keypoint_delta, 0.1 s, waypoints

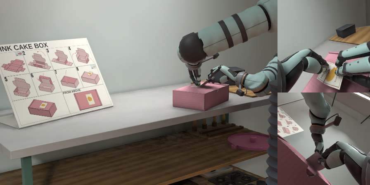R 278 288 1678, -72 47 52, -37 -88 28, 0, tips 13 35 103, 18 42 105, 5 43 105. L 237 306 1712, 31 92 25, 31 15 -94, 0, tips 13 -38 104, 18 -45 105, 4 -39 102. Base. Camera 385, 0 20 98, 100 2 0

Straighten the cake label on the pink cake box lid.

R497494502500501500500501500t500499500i501501500m500501500 L499513499503500494500499502t503474486i498517492m501506499 B500499501
